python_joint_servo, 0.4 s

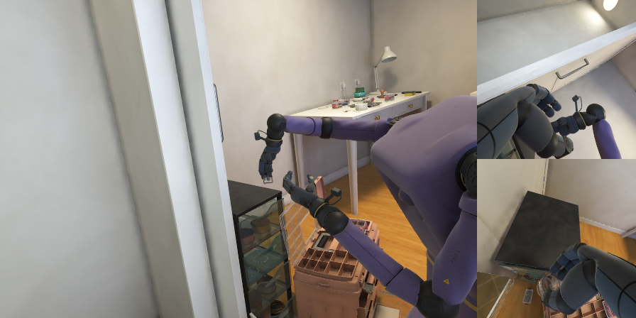R joints 119 45 -76 93 77 -100 116, 701 -255 755, 0 48 -88, 39 -81 -44, 29, tips 17 17 106, 26 61 106, 7 61 106. L joints 47 5 -41 109 63 -8 57, 590 -82 792, -7 -91 40, -99 1 -14, 47, tips 16 -9 106, 26 -72 107, 7 -72 107. Torso joints 19. Camera 655 947 1142, 12 -96 -25, -99 -9 -13
right.servo_j([2.069, 0.778, -1.323, 1.615, 1.349, -1.744, 2.025])
right.gripper.move(0.029)
right.move_thumb(0.017, 0.017, 0.106)
right.move_index(0.026, 0.061, 0.106)
right.move_middle(0.007, 0.061, 0.106)
left.servo_j([0.816, 0.085, -0.712, 1.904, 1.092, -0.134, 0.988])
left.gripper.move(0.047)
left.move_thumb(0.016, -0.009, 0.106)
left.move_index(0.026, -0.072, 0.107)
left.move_middle(0.007, -0.072, 0.107)
torso.move(0.019)

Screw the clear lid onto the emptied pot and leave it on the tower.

right.servo_j([2.043, 0.809, -1.207, 1.760, 1.519, -1.637, 2.099])
right.gripper.move(0.014)
right.move_thumb(0.020, 0.044, 0.097)
right.move_index(0.026, 0.043, 0.099)
right.move_middle(0.007, 0.052, 0.103)
left.servo_j([0.993, 0.158, -1.030, 1.606, 1.073, 0.524, 1.173])
left.move_thumb(0.016, -0.010, 0.106)
left.move_index(0.026, -0.071, 0.107)
left.move_middle(0.007, -0.071, 0.107)
